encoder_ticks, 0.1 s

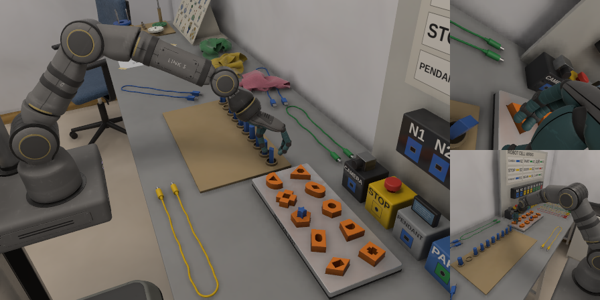R joints -2 34 -22 86 -3 26 25, 599 -164 85, 2 0 -100, 82 -58 2, 26, tips 13 20 105, 20 59 106, 6 59 105. Torso joints 525. Base. Camera 247 -883 635, 25 79 -56, 93 -35 -7
2025,2433,1797,3031,2016,2344,2330,26,13,20,105,20,59,106,6,59,105,525,0,0,2048

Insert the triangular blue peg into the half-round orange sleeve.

1893,2439,1761,3031,1978,2379,2432,27,13,20,105,20,59,106,6,59,105,525,0,0,2048
